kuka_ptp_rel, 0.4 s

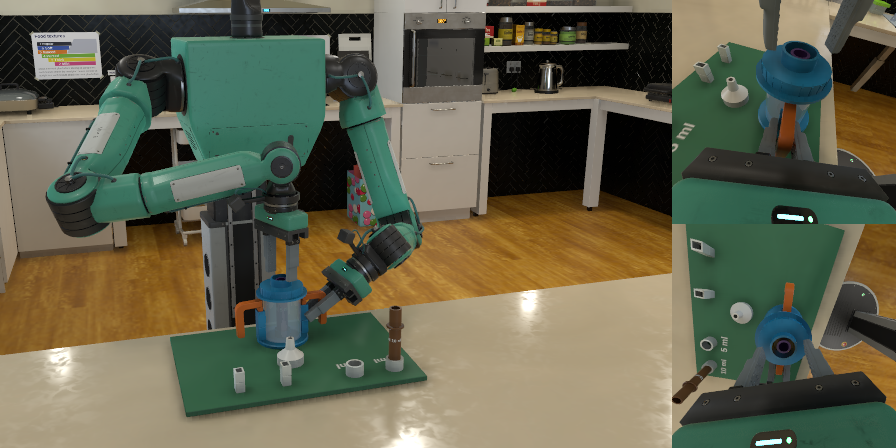R joints 61 26 -72 109 -114 103 147, 502 -65 1035, 0 -2 -100, -95 -32 1, 57. L joints 13 15 -28 101 -113 72 -58, 501 -10 940, 5 -84 -53, -100 -5 0, 18. Torso joints 788. Base. Camera 1792 -449 1515, -90 34 -28, 36 93 0

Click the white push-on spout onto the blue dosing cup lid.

R: PTP_REL {A1 10.13, A2 0.86, A3 -10.56, A4 1.12, A5 -0.79, A6 -2.91, A7 -22.29}
R: GRIP(44.3)
L: PTP_REL {A1 0.06, A2 0.01, A3 0.00, A4 0.18, A5 -0.03, A6 0.10, A7 0.21}
L: GRIP(0.0)
SET_torso({t1 -1.5})
